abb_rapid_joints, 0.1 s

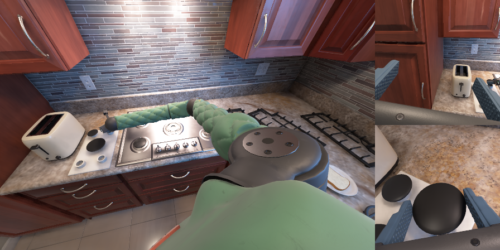R joints 62 36 -81 90 17 -51 -111, 973 -130 70, 81 10 -58, 12 -99 0, 75. L joints -8 56 53 129 -88 56 -21, 561 575 578, 91 -40 -7, -41 -88 -26, 110. Torso joints 855. Base. Head -47 44. Camera 119 -56 702, 49 -53 -69, -73 -69 1
T_ROB_R: MoveAbsJ [61.8,35.9,-80.7,90.0,17.2,-51.0,-111.1], vmax, fine, tool0;
T_ROB_R: g_MoveTo 75.1;
T_ROB_L: MoveAbsJ [-8.3,55.5,52.7,129.0,-88.2,56.3,-20.9], vmax, fine, tool0;
T_ROB_L: g_MoveTo 110.0;
Set_torso [854.7];
Set_base [0.0,0.0,0.0];
Set_head [-46.6,43.5];

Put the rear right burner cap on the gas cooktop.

T_ROB_R: MoveAbsJ [62.7,36.2,-80.6,90.9,18.3,-51.7,-111.7], vmax, fine, tool0;
T_ROB_R: g_MoveTo 65.2;
Set_base [0.0,0.1,0.0];
